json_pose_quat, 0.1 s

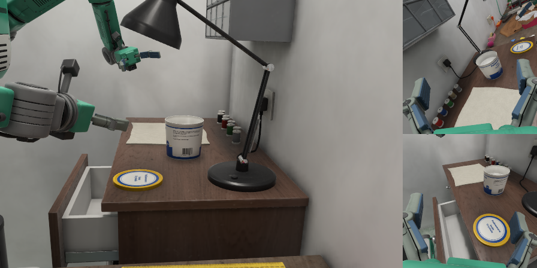R 394 -283 1020, 37 90 -22, 87 -42 -25, 116. L 498 198 1098, 46 -89 -7, -86 -41 -31, 116. Camera 472 -1050 1186, 18 95 -26, 98 -18 4
{"right": {"position": [0.394, -0.283, 1.020], "rotation": [0.410, -0.700, -0.350, -0.469], "gripper": 0.116}, "left": {"position": [0.498, 0.198, 1.098], "rotation": [0.259, 0.558, -0.475, 0.629], "gripper": 0.116}}

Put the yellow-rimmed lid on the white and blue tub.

{"right": {"position": [0.422, -0.274, 0.977], "rotation": [0.402, -0.751, -0.301, -0.429]}, "left": {"position": [0.498, 0.199, 1.098], "rotation": [0.260, 0.557, -0.475, 0.630]}}
